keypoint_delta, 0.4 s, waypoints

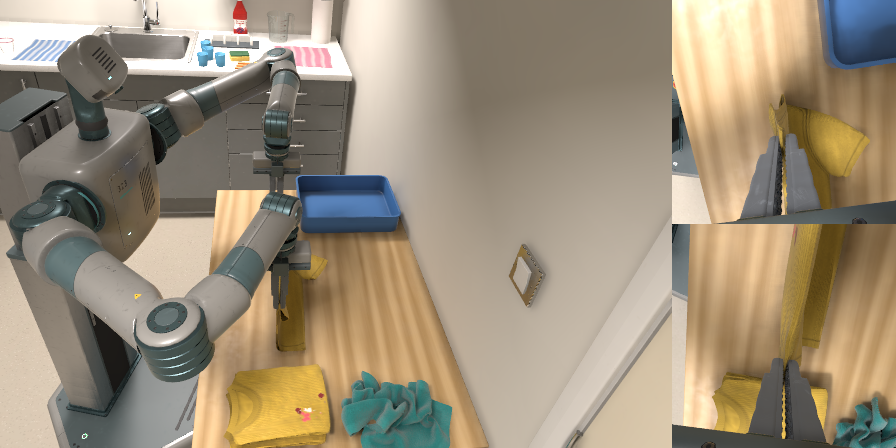R -61 844 797, 0 100 0, 99 0 13, 4. L -105 844 1184, 0 100 1, 99 0 13, 6. Base. Camera 1798, 5 61 79, 100 -8 0

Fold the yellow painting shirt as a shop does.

R524521503504499500495499499 L527520504497500499506500500
